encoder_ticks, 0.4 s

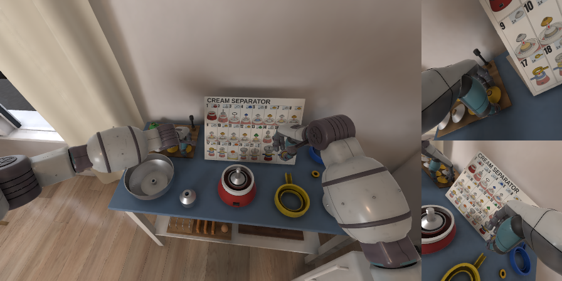R joints 12 48 11 111 52 -73 0, 586 -497 186, -1 0 -100, 99 16 -1, 26, tips 21 35 153, 34 82 154, 9 81 154. L joints 76 15 -91 76 29 -58 70, 777 -106 35, 2 0 -100, -99 15 -2, 51, tips 21 -23 154, 34 -93 155, 9 -94 155. Torso joints 541. Base. Camera 147 -222 810, 65 -1 -76, -8 -99 -6
2180,2594,2174,3306,2636,1212,2043,26,21,35,153,34,82,154,9,81,154,2912,2218,1007,2909,2378,1390,2849,51,21,-23,154,34,-93,155,9,-94,155,541,0,0,2048

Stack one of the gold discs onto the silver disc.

2180,2594,2174,3306,2637,1213,2042,27,21,34,153,33,82,154,9,82,155,2953,2232,1022,2992,2409,1314,2856,35,21,-27,152,34,-91,154,9,-91,154,541,0,0,2048
